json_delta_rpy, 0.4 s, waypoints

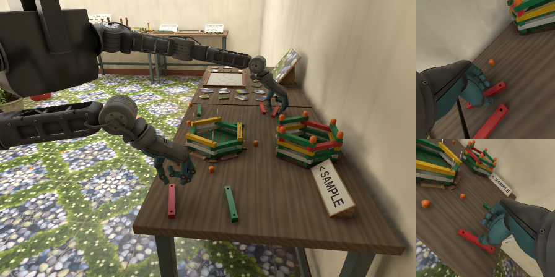R 674 -74 867, 1 -1 -100, 74 67 0, 27, tips 15 26 124, 24 67 125, 6 68 125, -10 40 66. L 667 627 825, 0 0 -100, -98 -21 0, 28, tips 14 -25 125, 23 -68 125, 6 -68 125, -10 -40 66. Base. Camera 1059 -458 1280, -51 71 -48, 82 58 -1

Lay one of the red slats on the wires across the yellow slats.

{"right": {"position": {"x": 0.7, "y": -0.2, "z": 0.3}, "thumb": {"thumb_x": 0.2, "thumb_y": 0.2, "thumb_z": 0.0}, "index": {"index_x": 0.0, "index_y": 0.5, "index_z": 0.0}, "middle": {"middle_x": 0.0, "middle_y": 0.4, "middle_z": 0.1}, "ring": {"ring_x": 0.0, "ring_y": 0.0, "ring_z": 0.1}}, "left": {"position": {"x": 0.8, "y": 0.9, "z": -8.0}, "rotation": {"roll": 0.2, "pitch": -0.5, "yaw": -0.4}, "thumb": {"thumb_x": 0.2, "thumb_y": 0.3, "thumb_z": 0.2}, "index": {"index_x": 0.1, "index_y": -0.7, "index_z": 0.1}, "middle": {"middle_x": 0.0, "middle_y": -0.5, "middle_z": 0.1}, "ring": {"ring_x": 0.0, "ring_y": 0.2, "ring_z": -0.7}}}
